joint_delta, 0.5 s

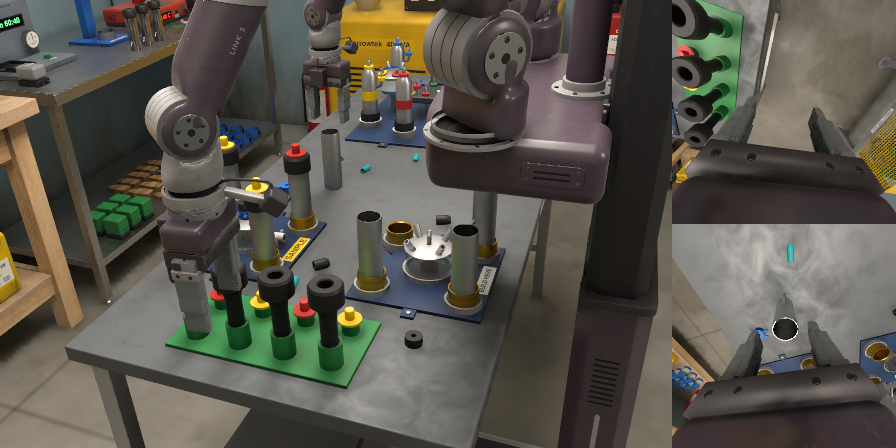R joints 14 39 30 78 0 32 -97, 484 -294 179, 0 0 -100, -99 12 0, 64. L joints 49 15 48 85 0 33 -43, 304 471 231, 0 0 -100, -11 99 0, 74. Torso joints 864. Base. Camera -102 1000 681, 36 -80 -48, -92 -38 -6

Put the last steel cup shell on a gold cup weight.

R492493503508497497572500
